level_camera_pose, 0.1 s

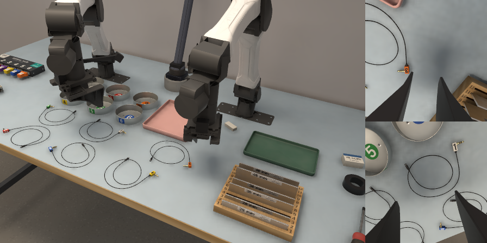R -244 464 798, 0 100 6, 67 4 -74, 75. L 77 502 664, 2 100 -2, 99 -2 -16, 35. Camera 1378, 2 56 83, 100 -4 0
R439616449500600506567504426075 L519626416502600498599498484035

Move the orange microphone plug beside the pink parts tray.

R428616447501600504558503419075 L516631412502600497600498494035
